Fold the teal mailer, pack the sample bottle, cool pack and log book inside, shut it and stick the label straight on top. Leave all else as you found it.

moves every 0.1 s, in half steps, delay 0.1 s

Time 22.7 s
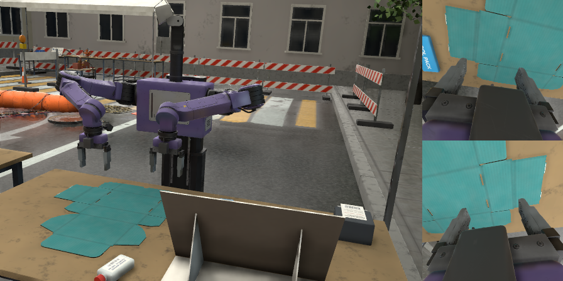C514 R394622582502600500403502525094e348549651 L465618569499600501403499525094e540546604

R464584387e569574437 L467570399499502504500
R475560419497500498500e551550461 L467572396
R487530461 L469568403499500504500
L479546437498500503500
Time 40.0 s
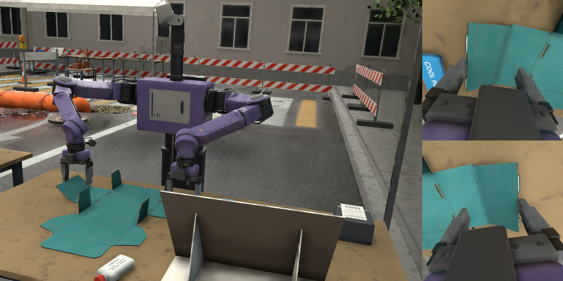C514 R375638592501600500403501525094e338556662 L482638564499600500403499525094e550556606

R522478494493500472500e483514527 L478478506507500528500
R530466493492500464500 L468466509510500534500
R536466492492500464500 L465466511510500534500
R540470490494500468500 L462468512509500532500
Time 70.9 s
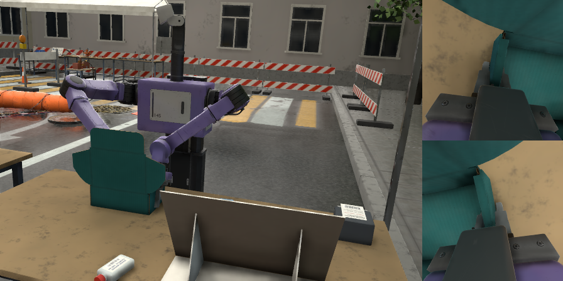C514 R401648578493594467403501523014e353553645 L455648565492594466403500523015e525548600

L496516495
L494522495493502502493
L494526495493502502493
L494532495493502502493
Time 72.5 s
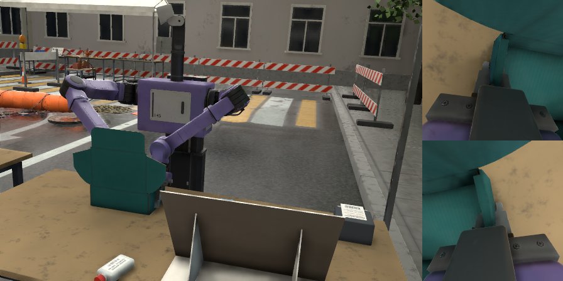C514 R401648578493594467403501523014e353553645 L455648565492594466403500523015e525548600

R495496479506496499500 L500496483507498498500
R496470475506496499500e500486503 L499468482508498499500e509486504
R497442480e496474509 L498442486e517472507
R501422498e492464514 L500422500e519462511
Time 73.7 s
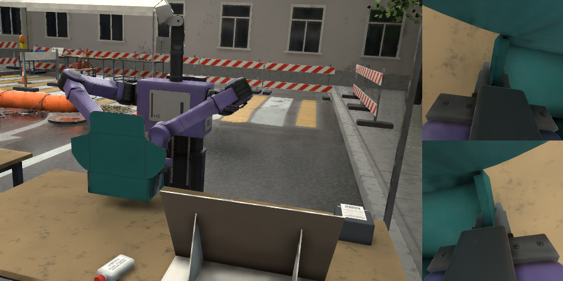C514 R400633575493595470402500522014e352546648 L455633562493595469402500521014e529541603

hold
hold
hold
B500500505
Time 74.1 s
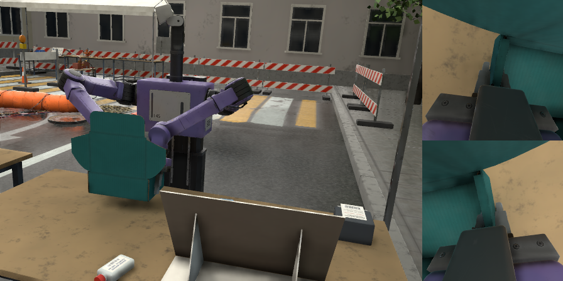C514 R400633575493595470402500522014e352546648 L455634562493595469402500521014e529541603

B500500519
R503500500 L502500501 B500500538
B500500553
R507500498 L507502500 B500500558
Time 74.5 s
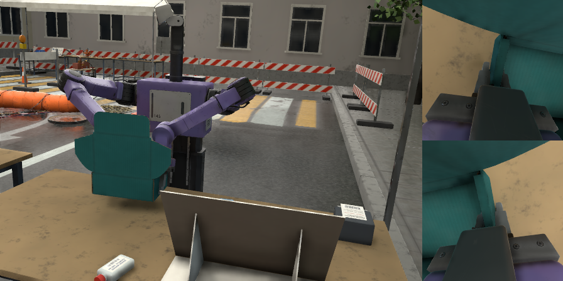C514 R406634573495595469401500517014e354546643 L461633562495595469401500517014e533541606

B500500552
L499500502 B500500538
R496500502 B501500518
B507500511
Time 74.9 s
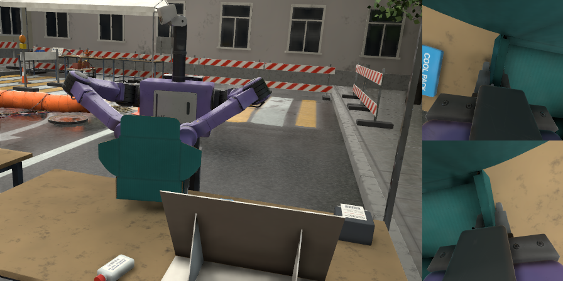C514 R427633566499595469400500502014e365546628 L483634564499595469400499502014e547541617

R494500501 L493500500 B519500518
R500502497 L498502496 B534501536
R506506492502500501500 L503506492 B547502551
L508508493 B557503561
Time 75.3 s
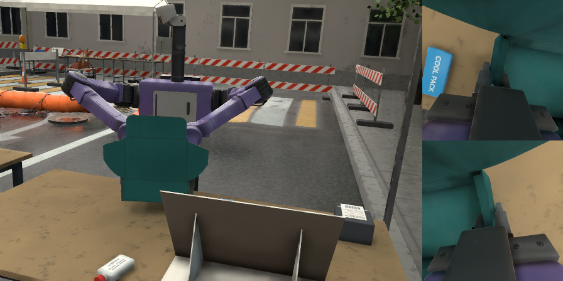C514 R433633558502595468400500497014e368546616 L489633559501595468400500497014e551541615

B563504567
R503500500 L502500501 B565504570
B564504569
B559504563
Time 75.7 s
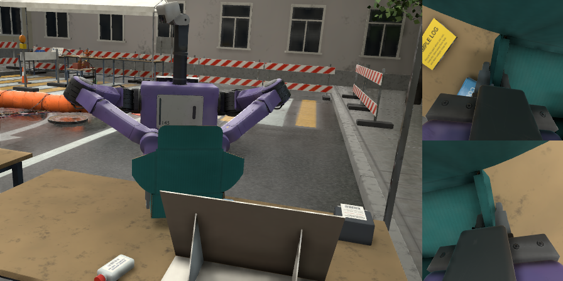C514 R463634529507595470402500478014e388546575 L518634541507595470403500478014e567541609

B551503555
B540502542
R496496505 B527501527
L492494504 B513501513
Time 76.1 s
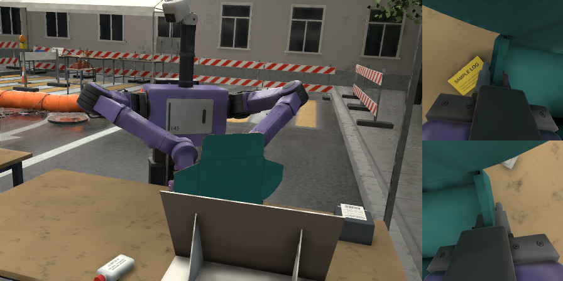C514 R492634510511595472407500462014e411546543 L544634530511595471407500462014e582541605

R492496504
hold
L496496502500502500500
hold
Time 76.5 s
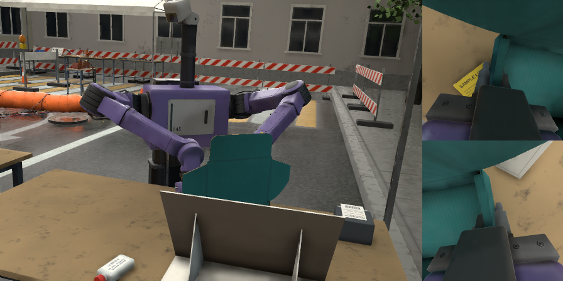C514 R495633508512595471408500461014e414546539 L547633529512595471408500461014e584541604

hold
hold
hold
hold
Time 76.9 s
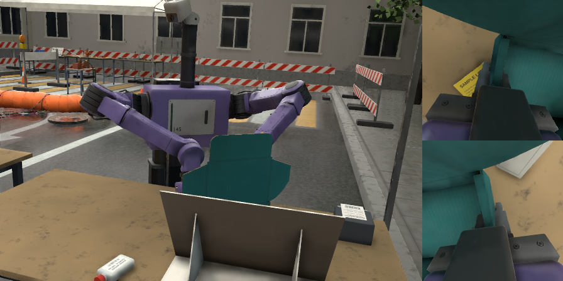C514 R495634507512595472408500461014e414546539 L547634529512595471408500461014e584541604

hold
hold
R464500506500508500500 L469500492500508500500
R426500510500518500500 L435500484500516500500
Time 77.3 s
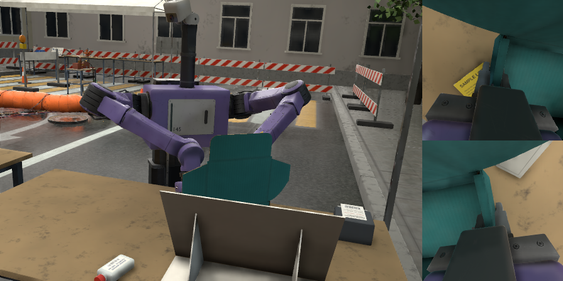C514 R495634508512595471408500461014e414546539 L547634529512595471408500461014e584541604

R400502518500522500500e420490518 L411500482500522500500e460508463
R401504524500522500500e421496519 L412502485500522500500e462510467
R417510526502520501500 L427510491500520500500e470512473
R436514523502518501500 L443516493499518502500e473514475
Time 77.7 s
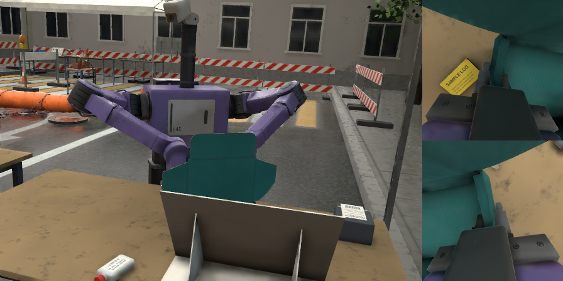C514 R481634510510595470404500471014e402545541 L534634526510595471404501471014e578542599

R455520517502514501500 L461520496499514502500e481516481
R469524512502510501500 L474524495500510500500e488518486
R482540507 L485538497e489522487
R492554504502504501500 L494554498500504500500e492532487
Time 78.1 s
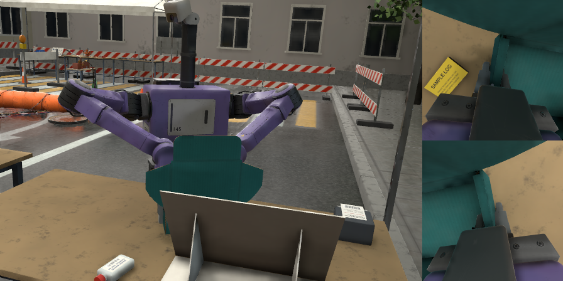C514 R471637514507595470402500479014e394546544 L526637525507595470402500479014e573544595

R499550502 L500550500
R502534501 L501534498
R500522500 L500520500
R499516502 L499516502
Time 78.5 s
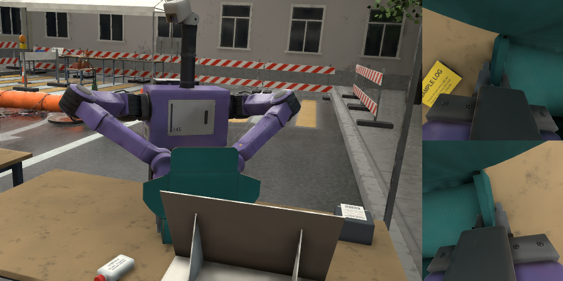C514 R470645514506595470402500480014e396549542 L526645525506595471402500480014e572549593

R499512502 L499510502
R500506500500502500522 L500504500497502500522
hold
hold
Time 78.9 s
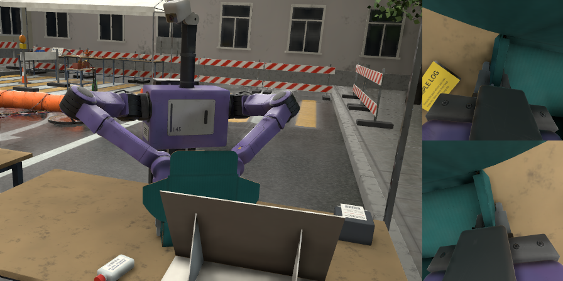C514 R470648514506595470402500480024e397550542 L525648525506595471402500480014e571550592

R500500500
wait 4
L499498502
L498498503
hold
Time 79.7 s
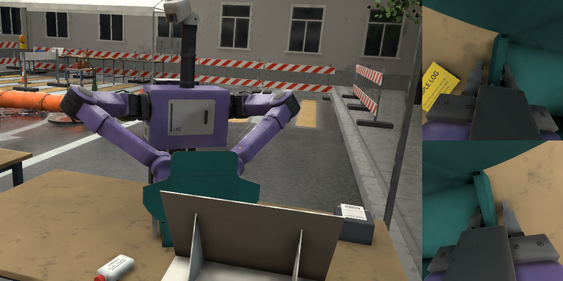C514 R470648514506595470402500481036e397550542 L525647525506595470402500481036e572550593

hold
hold
R501452498500498500500 L500454500500498500500e507476510
R501406496 L501406498e512448521
R503368492500496500500 L501368498500496500500e513430529
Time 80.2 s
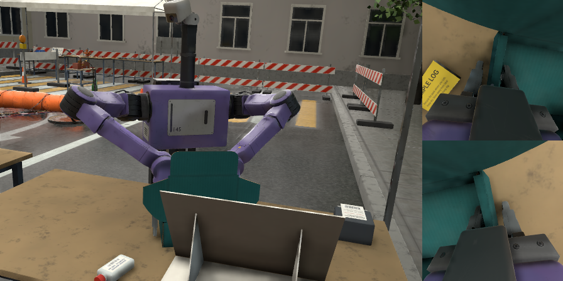C514 R470646514506595470402500481036e397550542 L525646525506595470402500481036e572549593

R492370494502500501540 L508370506503496500500e515436533
R451398489508518499500 L543394522512498501500e537456544
R401432482518540499500 L583422539524500505500e559474558
R365456478527554497500 L615442552532500506500e570488567
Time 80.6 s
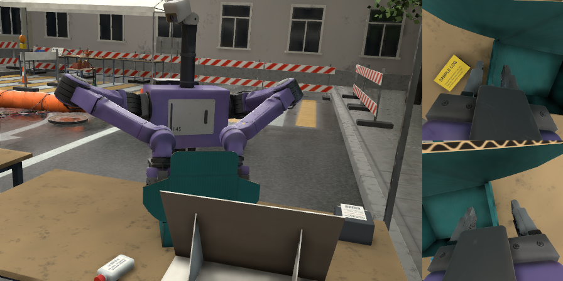C514 R468624513506595471402501482076e389541548 L527623526506596471402500479036e576538599

R357462479527558497500 L623448558534500508500e565494567
R362466478527556497500 L624450561534500508500e556496566
R376470476524550498500 L616452558532500506500e545496558
R405480470520540500500 L582466540524500505500e526498536
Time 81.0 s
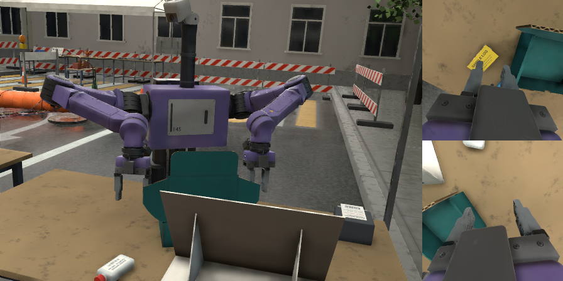C514 R444616509501599485401504516076e372544558 L548613536502599490402500479036e588536611

R434490464516532502500 Le511500515
R466500455512526501500 L512498504506500499500
R486506448510524500500
R510514435508518499500
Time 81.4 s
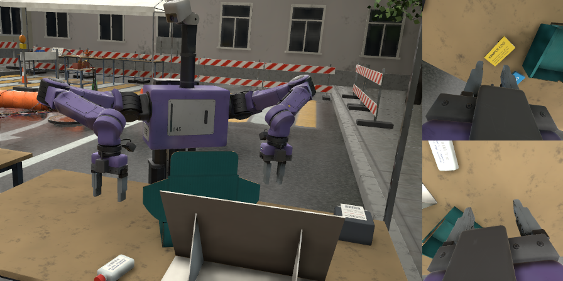C514 R431614504500600495406502535076e369546561 L558609541499600499402499479036e591536616

R531520424507514500500
R553530405e599492429
R569538389e618512423
R578542381e632534426
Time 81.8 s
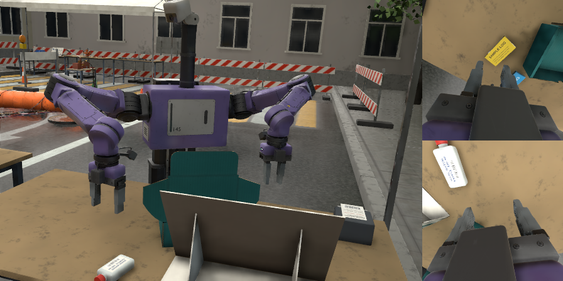C514 R434617490500600501411499546076e382542551 L558609541500600500402500479036e591536616

R577542385
R554528423
R527514463
hold
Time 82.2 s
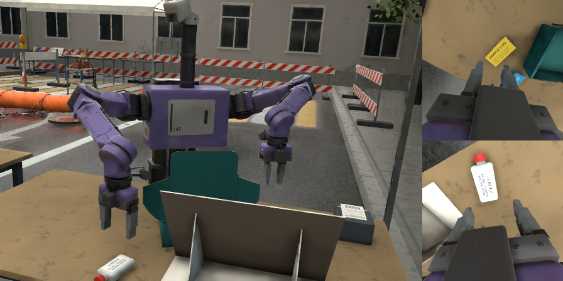C514 R447624470499600502411499546076e406549539 L558609541500600500402500479036e591536616

L498498503
R498498499498500499500
hold
R501500498
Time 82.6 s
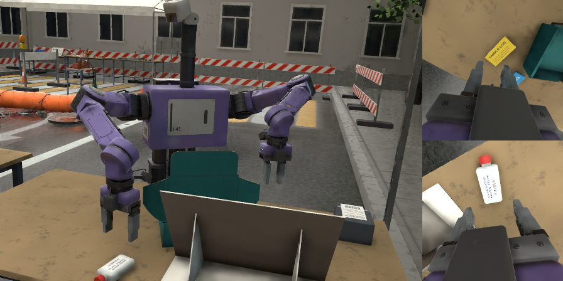C514 R448624469500600500411500546076e407549539 L558609541500600500402500479036e591536616

hold
hold
hold
R499500502
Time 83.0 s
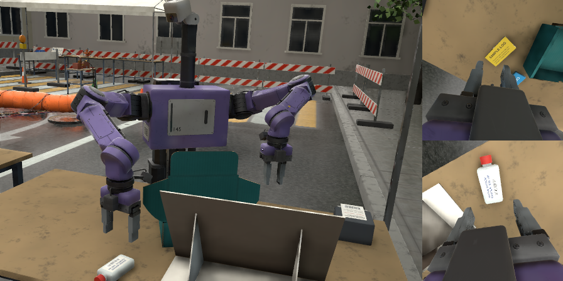C514 R448624469500600500411500546076e407549539 L558609541500600500402500479036e591536616

hold
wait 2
R494540488
R489582477
R489616477
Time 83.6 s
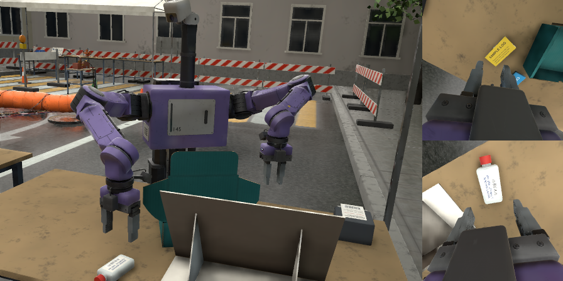C514 R448625469500600500411500546076e407550539 L558609541500600500402500479036e591536616

R493618485
R496596495
R498566499
R500532500
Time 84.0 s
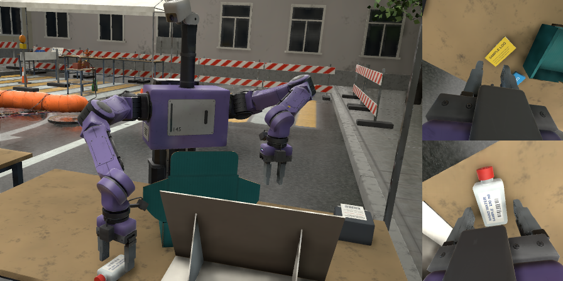C514 R446645466500600501411499546076e413561537 L558609541500600500402500479036e591536616

R500514500
hold
hold
hold
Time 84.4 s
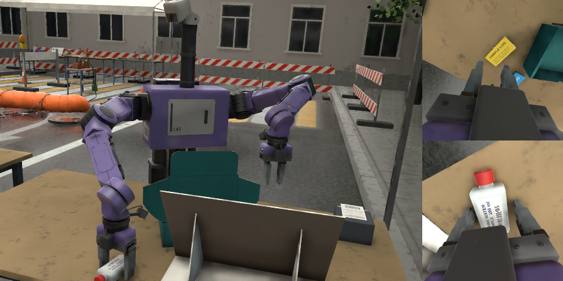C514 R446650465500600500411500546076e414564537 L558609541500600500402500479036e591536616

R500498500500500500470
hold
hold
hold
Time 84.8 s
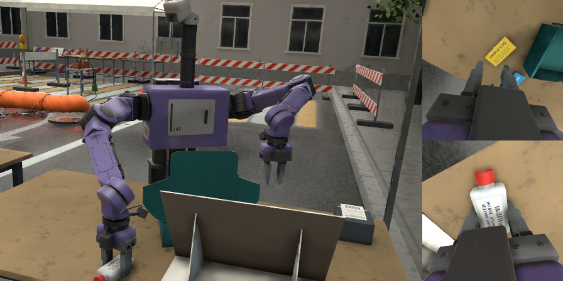C514 R446649465500600500411500546051e414564537 L558609541500600500402500479036e591536616

hold
R500502500500500500493
R500502500500500500504
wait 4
R500478500e489492502
R500452500
R501430498
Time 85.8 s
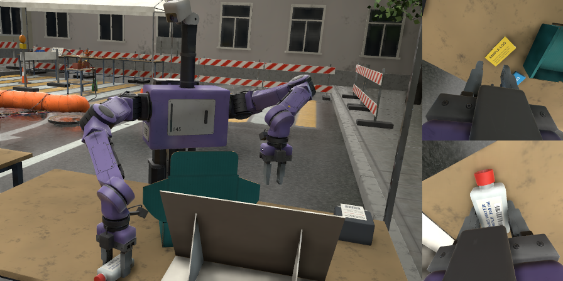C514 R446648465500600500411500546052e414563537 L558609541500600500402500479036e591536616

R496424505
R471416529500492500500
R447406555500482500500e395434532
R427400573500476500500e372434550
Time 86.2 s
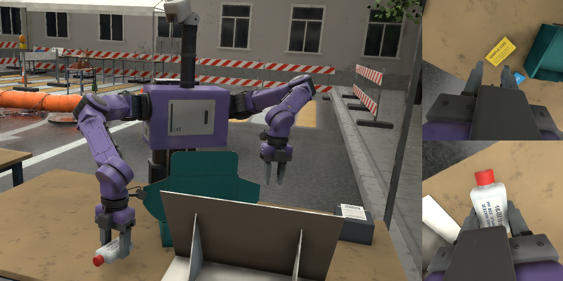C514 R445636467500600500411500545052e408555538 L558609541500600500402500479036e591536616

R425400582501474498500e375452559
R437412583503476500500
R457426585503480500500
R478446588503482502500
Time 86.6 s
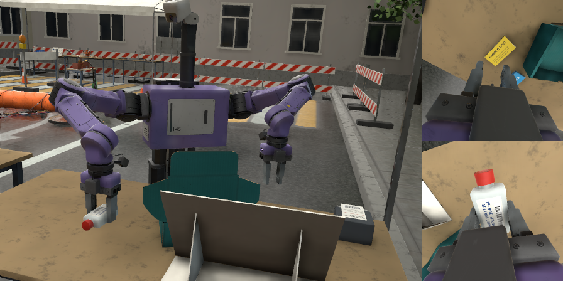C514 R431617482501600499404501530052e386545548 L558609541500600500402500479036e591536616

R494460592502482501500
R513474604502480501500
R530484611502478501500e456512537
R547496609502478501500
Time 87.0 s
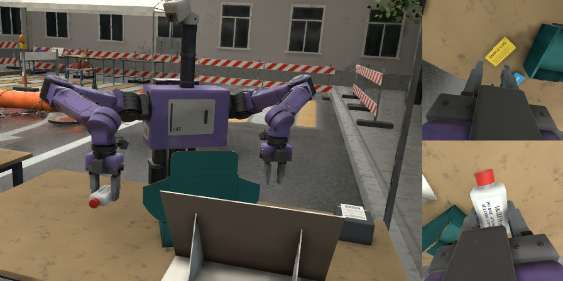C514 R431610499501600499402501518052e373544558 L558609541500600500402500479036e591536616

R558504597502480501500
R574510579503482500500
R587516561503482500500
R604522541501480498500e566470454
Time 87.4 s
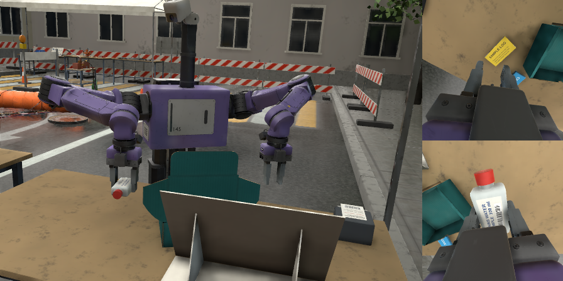C514 R442611516500600500400500506052e371544560 L558609541500600500402500479036e591536616

R617530524500478500500e587474442
R632534510500476500500e610480435
R642538503501474498500e625488435
R648538502500474497500e634498442
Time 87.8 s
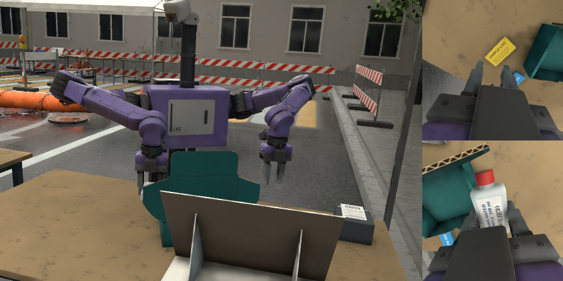C514 R463616520499600500400499493052e385539551 L558609541500600500402500479036e591536616

R640536501500474497500e629508453
R599526501
R552512501
R513504499500498497500
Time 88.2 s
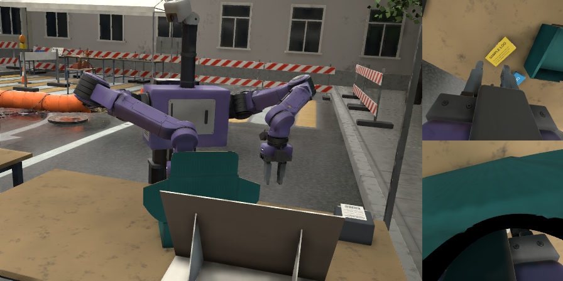C514 R484622520499600500402499480052e408539542 L559609541500600500402500479036e591536616

hold
hold
R501506496500498500500
R499518492500496500500
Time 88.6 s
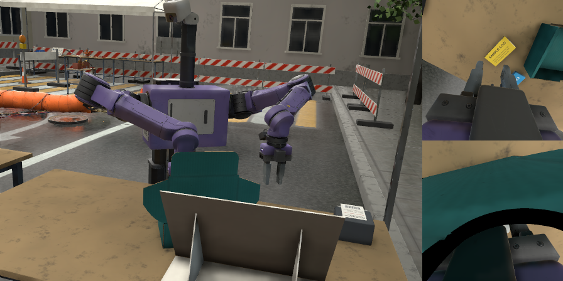C514 R485622519500600500402500479052e409539541 L558609541500600500402500479036e591536616

R500552490
R499586492e516544485
R500610493e523556482
R500612493e522560484
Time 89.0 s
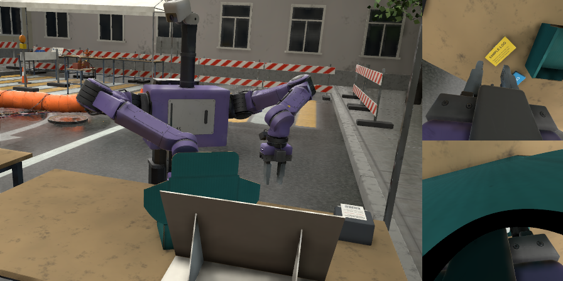C514 R485633518500600501403500477052e411543540 L558609541500600500402500479036e591536616

R501590496e518546489
R501562498e513534492
R500530500
R499512502498500499515
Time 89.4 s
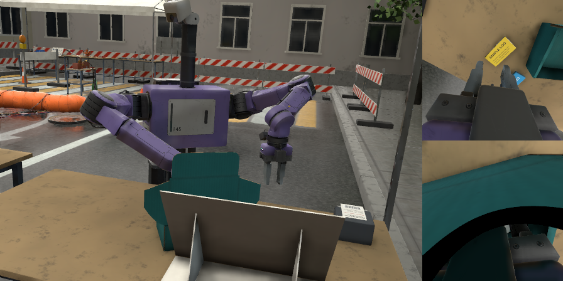C514 R485648517500600501403500477052e414552537 L558609541500600500402500479036e591536616

hold
hold
hold
hold
hold
